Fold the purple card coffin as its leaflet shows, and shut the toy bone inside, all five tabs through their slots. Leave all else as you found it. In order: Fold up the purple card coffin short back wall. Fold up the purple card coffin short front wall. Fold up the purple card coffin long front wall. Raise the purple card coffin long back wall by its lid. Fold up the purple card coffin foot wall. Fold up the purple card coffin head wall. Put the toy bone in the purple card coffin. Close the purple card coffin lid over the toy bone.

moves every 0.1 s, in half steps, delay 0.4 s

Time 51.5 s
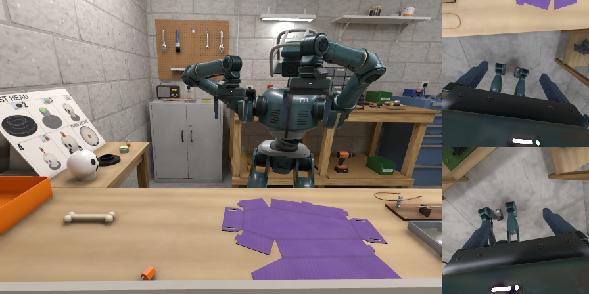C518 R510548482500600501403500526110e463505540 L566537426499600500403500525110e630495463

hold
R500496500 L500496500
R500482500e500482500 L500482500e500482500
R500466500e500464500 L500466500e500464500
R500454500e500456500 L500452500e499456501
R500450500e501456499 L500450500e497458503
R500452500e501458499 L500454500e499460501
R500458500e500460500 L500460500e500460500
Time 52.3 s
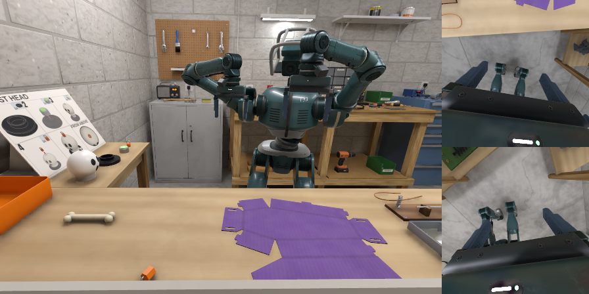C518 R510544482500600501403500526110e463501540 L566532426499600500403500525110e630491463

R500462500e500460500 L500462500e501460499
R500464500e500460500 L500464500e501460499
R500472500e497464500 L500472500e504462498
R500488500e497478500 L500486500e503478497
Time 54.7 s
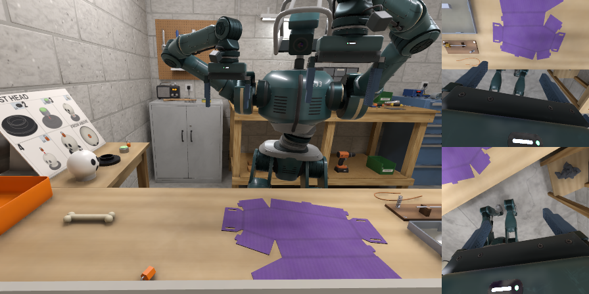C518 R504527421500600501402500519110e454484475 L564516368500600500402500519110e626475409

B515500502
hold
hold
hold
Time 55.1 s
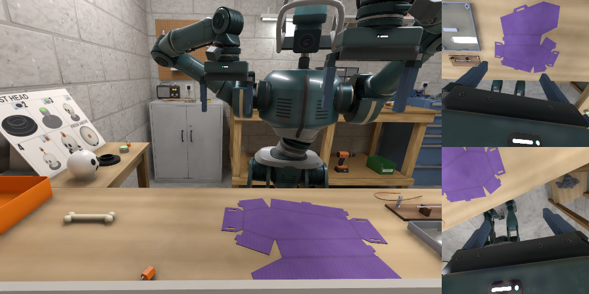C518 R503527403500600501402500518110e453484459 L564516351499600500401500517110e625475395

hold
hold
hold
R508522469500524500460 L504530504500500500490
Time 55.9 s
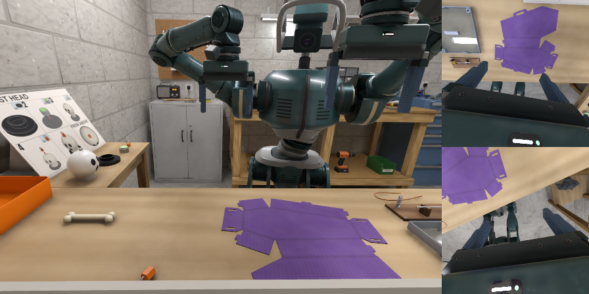C518 R503529399500600500403500525104e453484453 L564518350499600499401500517108e626475391

R519558413499564499460e542498432 L516590509e524520487
R520558412499564499460e546504431 L516590507500498500500e519522488
R521560413499564499460 L514588508500498500500e515526487
R520560414500564500460 L516588509500498500500e514530485
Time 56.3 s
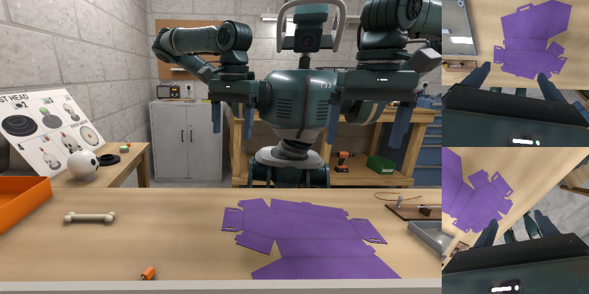C518 R507542381500600501424499564068e461481438 L568537352500600499401500514100e633480388

R519560413500564500460 L514588508500496500500e511530486
R520558412497564500500e547548432 L513590507e507532484
R520560414497564500500 L510588507500498500500e501534484
R520566417499566499500 L506574505500498500500e497532486
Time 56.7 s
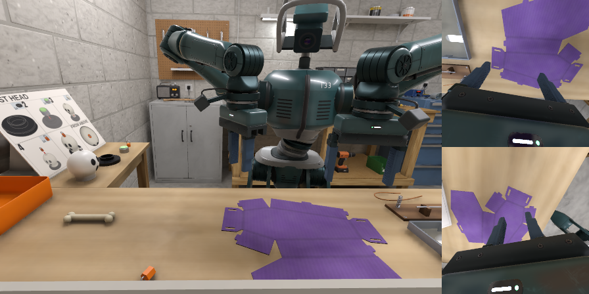C518 R511555362500600501463499593032e472484423 L571557353500600499401500513100e637486385

R518566426500564500500 L504554501e495524490
R510568452500556500500e534560464 L500530500
R504562481497544500500e507548481 L499510501
R498538496497526500500
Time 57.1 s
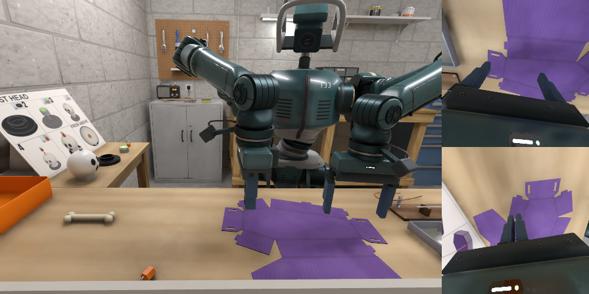C518 R516568343500600501510499599000e484494408 L573576355500600500401500511100e637493382

hold
L501498499
hold
R500502500 L500500500
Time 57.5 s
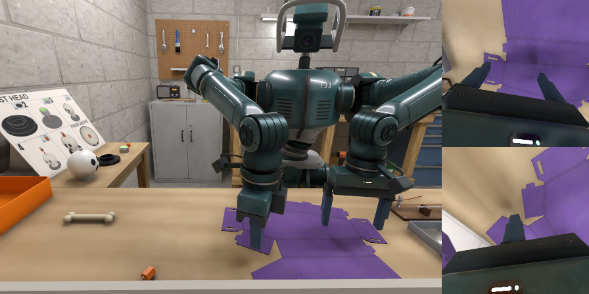C518 R517580337500600500542500591000e489504403 L573580355500600500401500511100e637495381

R499510501 L501510501
R496520504 L502520504
R493526507 L502526504
R495526506 L502524504
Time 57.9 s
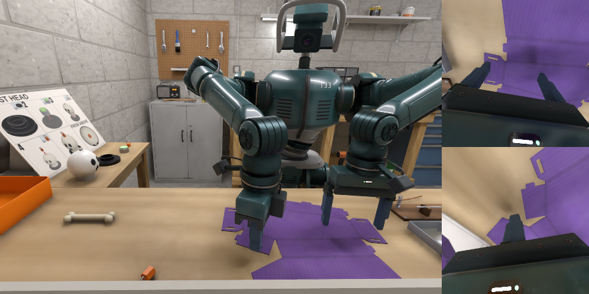C518 R517580337500600500542500591000e489504403 L573580355500600500401500511100e637495381

R499522504 L503522503
R502518504 L501520501
R505512513 L500522500
R508508521 L500528500
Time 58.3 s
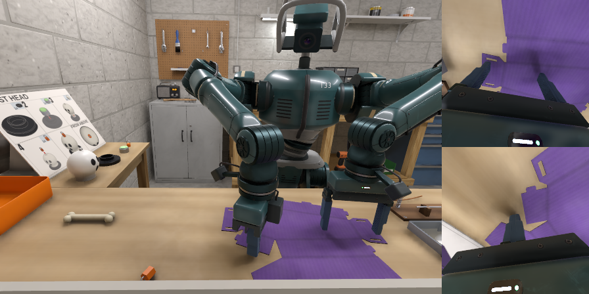C518 R516585338500600500542500591000e488505403 L574584356500600500401500510100e637496380

R508508515 L500530500
R503508506
hold
hold
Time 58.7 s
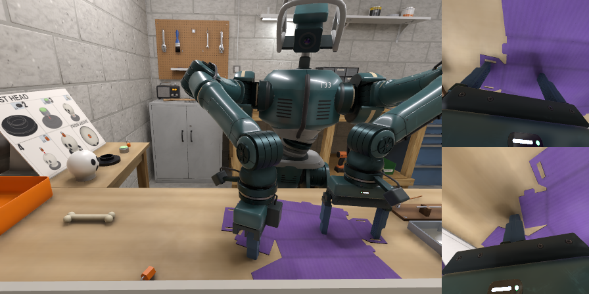C518 R517587341500600499542501591000e486506404 L574586356500600499401500510100e637498380

R503502506
R504494507
R504486507
R507480507
R509476511
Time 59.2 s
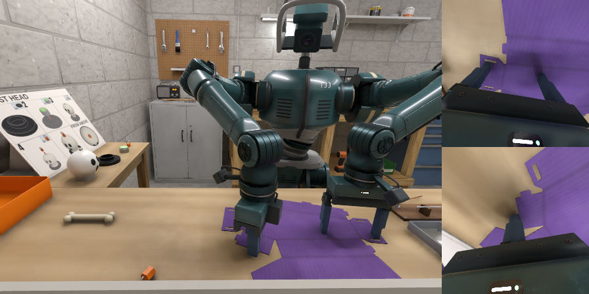C518 R517587341499600499542501591000e486505404 L574586356500600499401500511100e637498380

R512472517
R516476526
R519482535
R524496547504500498500
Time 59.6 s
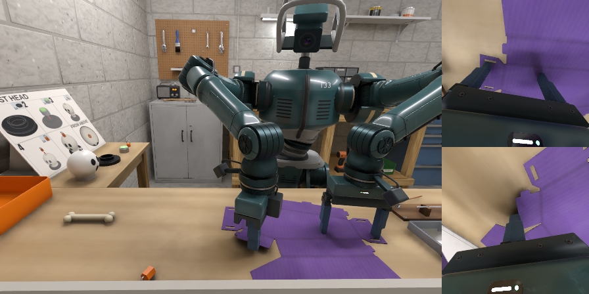C518 R517583342499600499542502591000e485502405 L574586356500600499401500512100e637498380

R529510557
R526514554
R526520554
R521526545
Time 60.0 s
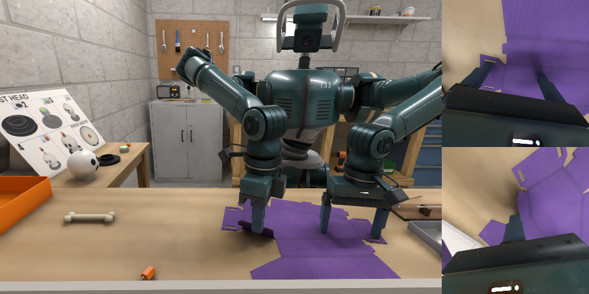C518 R521578350500600499542501591000e482497408 L574586356500600499401500512100e637498380

R517528532e490512502
R509522517e490518499
R502514504e496510499
R500508500
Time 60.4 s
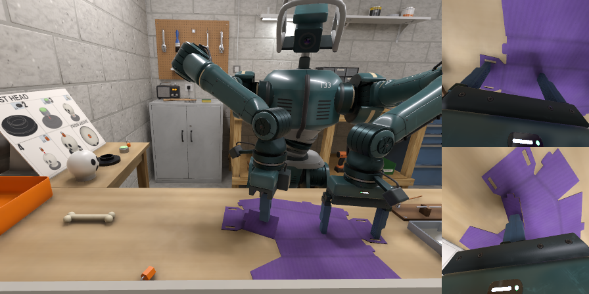C518 R526582361500600499543501590000e480495411 L574586356500600499401500512100e637498380

R500506497
hold
hold
hold
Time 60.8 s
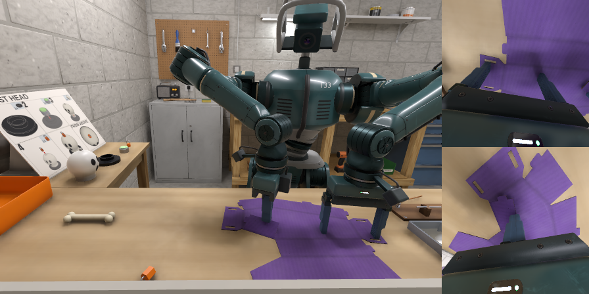C518 R527585364500600500543500591000e479497410 L574586356500600499401500512100e637498380

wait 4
R498500496
R497480492
R492460485
R489450479
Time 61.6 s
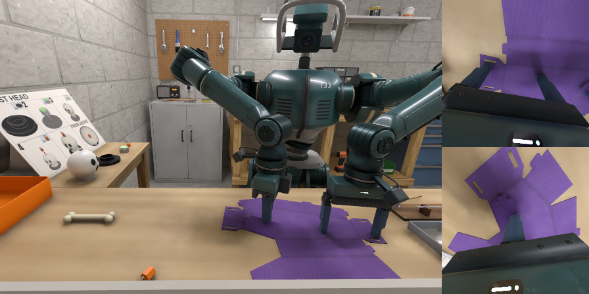C518 R527585364500600500542500591000e479497410 L574586356500600499401500512100e637498380

R487452485500498500500
R489472517500486500500
R490498554500472500500
R491514574500464500500e466486534
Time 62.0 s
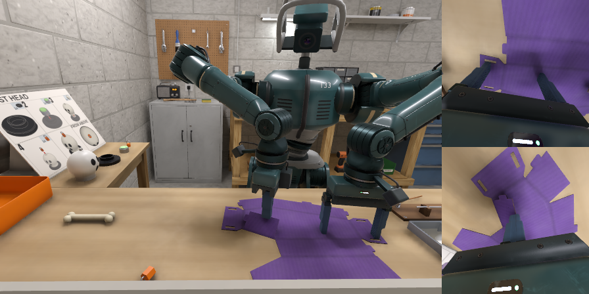C518 R526579362500600500543500591000e478495412 L574586356500600499401500512100e637498380

R491518580501464501500e466490534
R491518582501464501500e463498534
R491520582500464500500e464502535
R491522577500464500500e471502531
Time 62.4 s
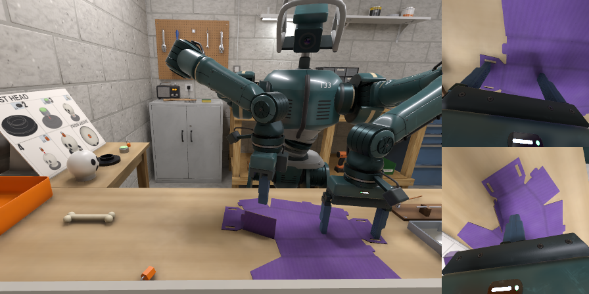C518 R524574370500600500529500596000e472492418 L574586356500600499401500512100e637498380

R492526567503466500500e477510522
R496536543503468500500e480528506
R498544517501470501500e484542493
R499538501500482500500
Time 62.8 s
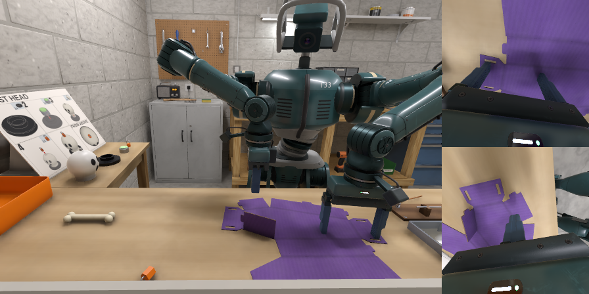C518 R523578388500600499502501600000e464491425 L574586356500600499401500511100e637498380

R500526494
R502514483
R505506474
R505502477
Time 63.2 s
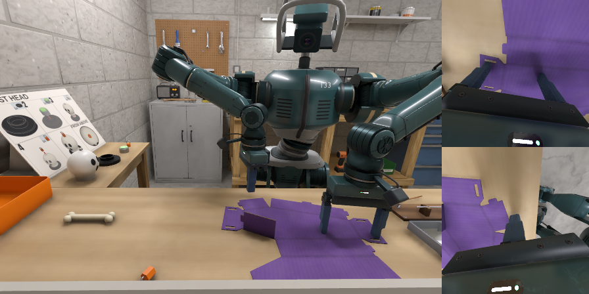C518 R522584396500600500480500598000e461497425 L574586356500600499401500511100e637498380

hold
hold
R503500491 L500534500
R503494491 L500538500
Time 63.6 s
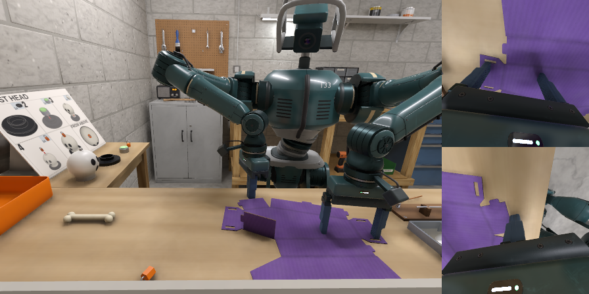C518 R522587394499600500478500597000e463499423 L574586356500600499401500511100e637498380

R504486490
R505480489
R505474483
R506470476
R509472464
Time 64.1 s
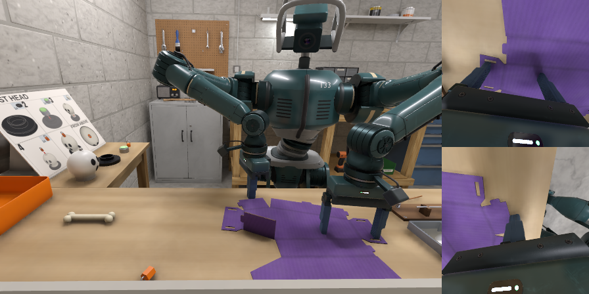C518 R522586394499600500478500598000e462498423 L574587356500600499401500511100e637498380

R511480456
R515494443499500499500
R516508433
R514516433
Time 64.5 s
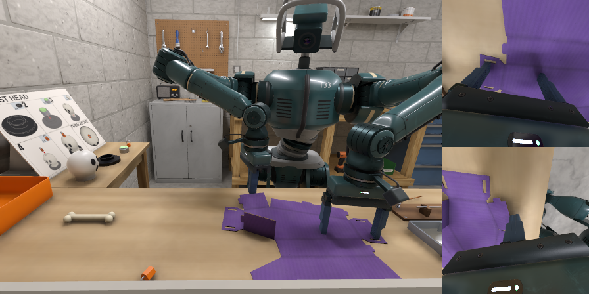C518 R523580392499600500478500598000e463496424 L574586356500600499401500511100e637499380

R512520435e532512466
R511526444e530510471
R509528459
R505522474
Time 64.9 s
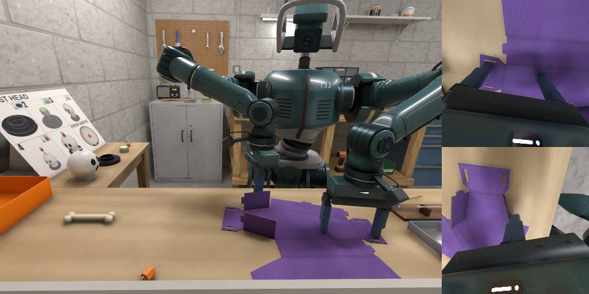C518 R526579382499600500478500598000e467497419 L574587356500600499401500511100e637498380

R501516487
hold
hold
R498504496501500499500
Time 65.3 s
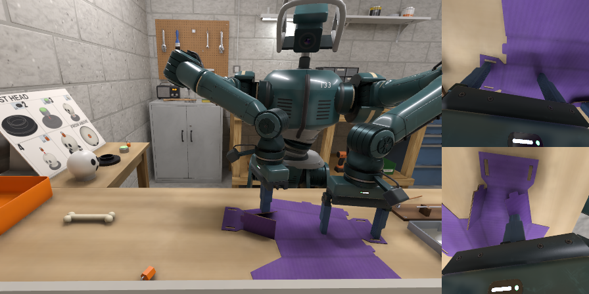C518 R528583371499600500478500598000e474500413 L574587356500600499401500511100e637498380

hold
hold
hold
hold
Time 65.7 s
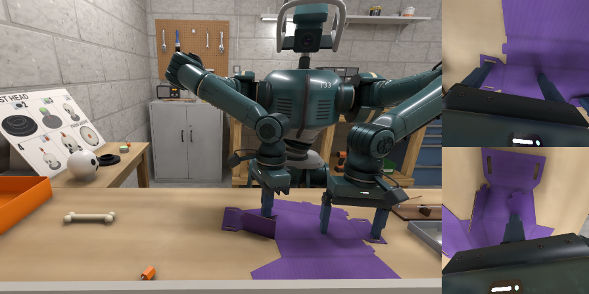C518 R528585370500600499478500598000e474501412 L574587356500600499401500511100e637498380

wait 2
R499500499
R497482503
R496460510
R496450519
R501450528500502500500
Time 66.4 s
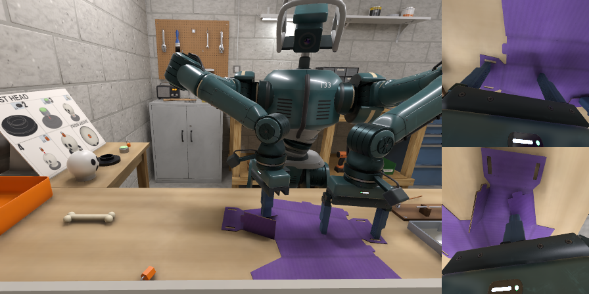C518 R528585370500600500478500598000e474501412 L574587356500600499401500511100e637498380

R524468542501514501500
R548488554503526500500
R558504560503530500500e528474491
R553516561501532499500
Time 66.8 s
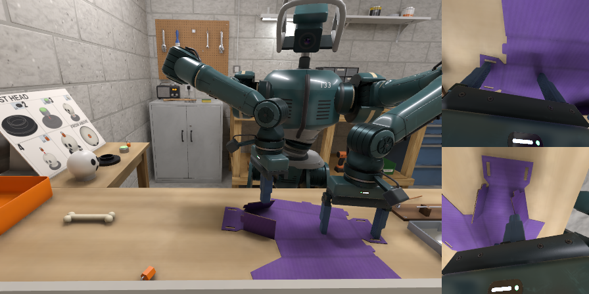C518 R528574375500600499478501598000e471495417 L574587356500600499401500511100e637498380

R535536550501534499500
R518552539501534499500
R508556532501530499500
R504552525501526499500
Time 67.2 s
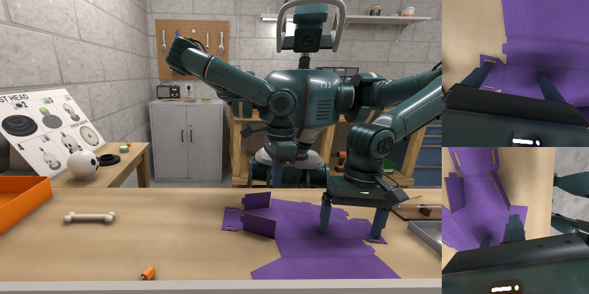C518 R538573386500600500497500600000e474491416 L574587356500600499401500511100e637498380

R500538511503516500500
R499526499
R495514482500502500500
R494506475
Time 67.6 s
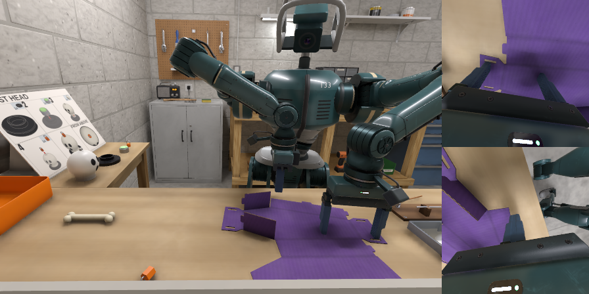C518 R542585396500600499523500597000e479493412 L574587356500600499401500511100e637498380

R495506479
hold
hold
R497506489
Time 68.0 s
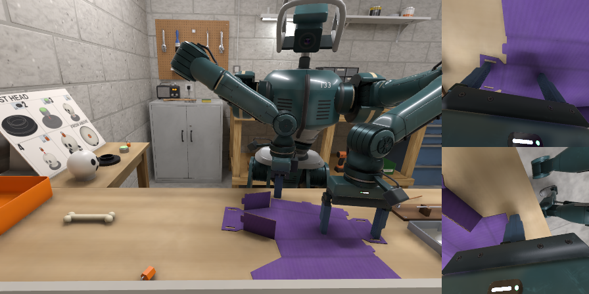C518 R542587395500600500526500597000e479495411 L574587356500600499401500511100e637498380

R497504489
R497500489e504492501
R498494490
R498486490
R498480487
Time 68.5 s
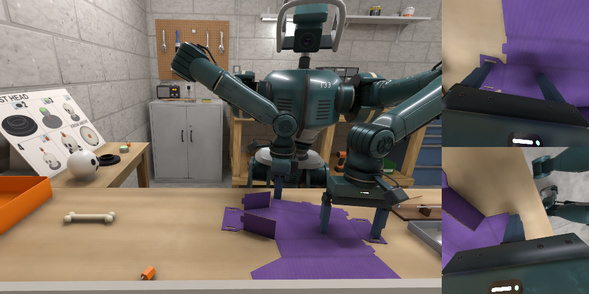C518 R541587394500600501526499597000e479495411 L574586356500600499401500511100e637498380

R495474482
R495470476
R493472466
R492476456
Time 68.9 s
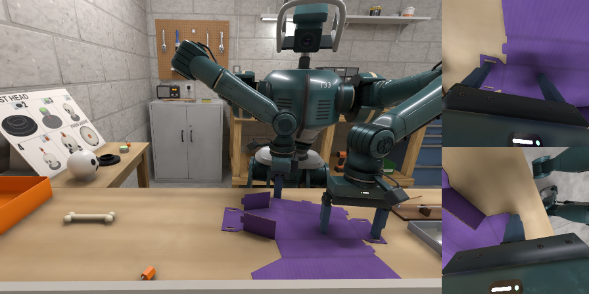C518 R541586394500600501526499597000e479494411 L574587356500600499401500510100e637498380

R488488442497498500500
R484504430
R482520426
R484524433
